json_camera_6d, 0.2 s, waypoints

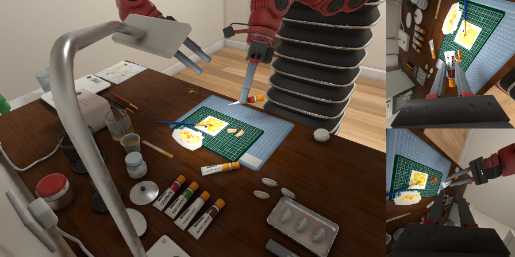R 23 -167 624, 78 63 3, 48 -56 -68, 30. L 130 -79 627, -24 95 19, 14 -16 98, 21. Camera 448, -8 -77 -63
{"right": {"position": [0.023, -0.167, 0.624], "rotation": [0.406, -0.542, 0.736, 0.480, -0.559, -0.676], "gripper": 0.030}, "left": {"position": [0.130, -0.079, 0.627], "rotation": [-0.962, -0.257, 0.096, 0.142, -0.164, 0.976], "gripper": 0.021}}

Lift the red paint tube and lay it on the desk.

{"right": {"position": [0.023, -0.166, 0.624], "rotation": [0.405, -0.541, 0.737, 0.478, -0.562, -0.675], "gripper": 0.030}, "left": {"position": [0.134, -0.085, 0.629], "rotation": [-0.850, -0.282, 0.445, 0.473, -0.034, 0.881], "gripper": 0.017}}
